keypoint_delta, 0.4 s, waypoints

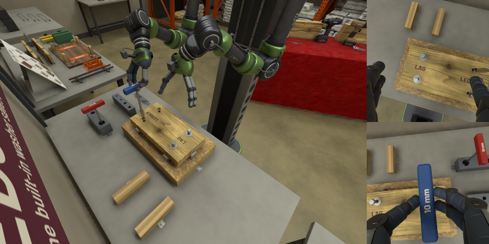R -192 400 579, -32 89 -32, -71 0 71, 17, tips 0 -19 145, 12 16 146, -12 16 146. L -22 389 493, -18 91 -37, -82 6 56, 126, tips 0 75 145, 12 -73 147, -12 -74 147. Base. Camera 1525, 1 73 68, 100 -2 0

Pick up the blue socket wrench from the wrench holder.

R502509498489501512511501491t500508497i500493498m500494498 L500500500500500500500500500t500500500i500500499m500500500 B500500500
